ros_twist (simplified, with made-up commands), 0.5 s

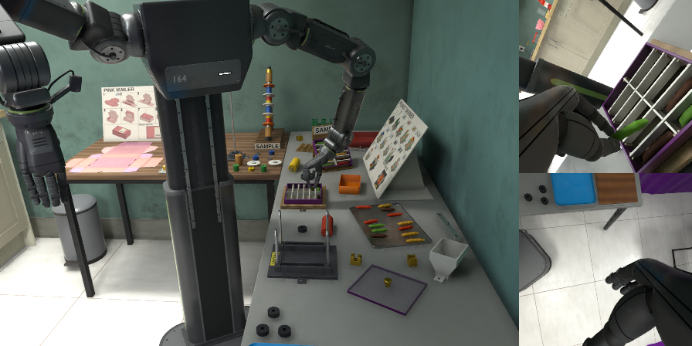R 420 -359 445, -70 -12 -71, 70 13 -71, 81, tips 13 -10 103, 18 89 104, 3 90 105, -11 90 102, -24 88 86. L -66 398 77, 24 -14 -96, 49 87 0, 0, tips 13 -30 105, 13 -48 106, 6 -37 59, -9 -34 52, -18 -33 47. Base. Camera 1219 -265 716, -87 32 -37, 36 93 -6

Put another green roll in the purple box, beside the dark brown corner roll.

right_twist: {linear: {x: 0.000, y: 0.000, z: 0.000}, angular: {x: 0.00, y: 0.00, z: 0.00}}
right_gripper: {position: 0.081}
right_thumb: {thumb_x: 0.000, thumb_y: 0.000, thumb_z: 0.000}
right_index: {index_x: 0.000, index_y: 0.000, index_z: 0.000}
right_middle: {middle_x: 0.000, middle_y: 0.000, middle_z: 0.000}
right_ring: {ring_x: 0.000, ring_y: 0.000, ring_z: 0.000}
right_little: {little_x: 0.000, little_y: 0.000, little_z: 0.000}
left_twist: {linear: {x: 0.000, y: 0.001, z: -0.004}, angular: {x: 0.01, y: 0.02, z: 0.01}}
left_gripper: {position: 0.000}
left_thumb: {thumb_x: 0.000, thumb_y: 0.000, thumb_z: 0.000}
left_index: {index_x: 0.000, index_y: 0.000, index_z: 0.000}
left_middle: {middle_x: 0.000, middle_y: 0.000, middle_z: 0.000}
left_ring: {ring_x: 0.000, ring_y: 0.000, ring_z: 0.000}
left_little: {little_x: 0.000, little_y: 0.000, little_z: 0.000}
cmd_vel: {linear: {x: 0.000, y: 0.000}, angular: {z: 0.000}}
